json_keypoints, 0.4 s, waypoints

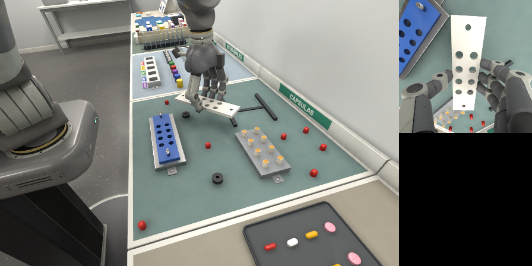R 513 46 83, 1 -1 -100, 78 63 0, 51, tips 0 -38 176, 30 36 178, 0 36 178, -30 36 178. Base. Camera 361 -472 407, 18 74 -65, 96 -28 -6
{"arm": {"points": [511.9, 46.4, 202.7, 485.6, 23.4, 82.6, 540.7, 68.2, 82.9], "thumb": [0.0, -38.0, 175.5], "index": [30.3, 36.2, 177.9], "middle": [0.0, 36.3, 177.9], "ring": [-30.3, 36.4, 177.9]}, "base": [0.0, 0.0, 0.000]}

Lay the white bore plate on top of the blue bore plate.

{"arm": {"points": [420.4, 14.1, 203.7, 393.1, 7.0, 83.7, 447.7, 20.4, 83.6], "thumb": [0.0, -25.2, 172.6], "index": [30.3, 29.6, 176.8], "middle": [0.0, 29.5, 176.8], "ring": [-30.3, 29.6, 176.8]}, "base": [-0.1, 0.0, 0.000]}
